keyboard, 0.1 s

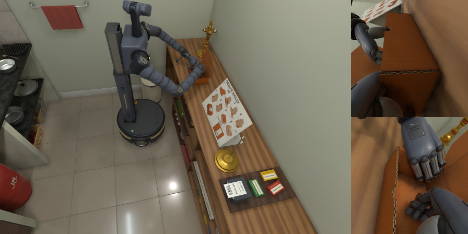R 282 1169 1339, 0 100 1, 21 -1 98, 39, tips 15 22 124, 21 76 125, 4 76 125, -13 77 122, -27 80 109. L 299 1160 1482, 75 65 12, -28 14 95, 6, tips 10 -41 124, 20 -62 123, 4 -63 124, -13 -65 122, -28 -67 109. Base. Camera 1186, 6 80 60, 100 -7 0

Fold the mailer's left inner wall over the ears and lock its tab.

R> z4 middle 0 1 0 L> r1 x6 thumb -2 5 2
